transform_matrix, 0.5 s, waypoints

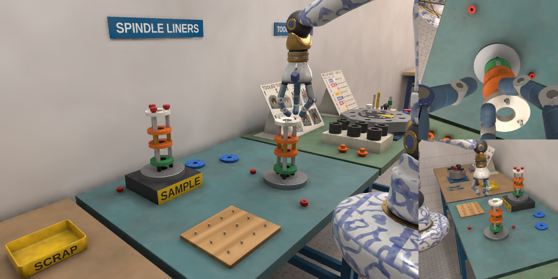R 432 -62 1082, 0 0 -100, 100 -2 0, 27, tips 0 -22 146, 18 11 145, -18 11 145. Base. Camera -78 755 1289, 71 -64 -29, -68 -73 -4
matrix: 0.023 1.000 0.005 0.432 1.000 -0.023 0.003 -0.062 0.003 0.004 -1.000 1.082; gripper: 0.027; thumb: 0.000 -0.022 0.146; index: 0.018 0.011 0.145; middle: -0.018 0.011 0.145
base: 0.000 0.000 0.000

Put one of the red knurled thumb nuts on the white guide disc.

matrix: -0.006 1.000 -0.005 0.355 1.000 0.006 0.004 -0.002 0.004 -0.005 -1.000 0.908; gripper: 0.036; thumb: 0.000 -0.026 0.146; index: 0.022 0.013 0.146; middle: -0.023 0.013 0.146
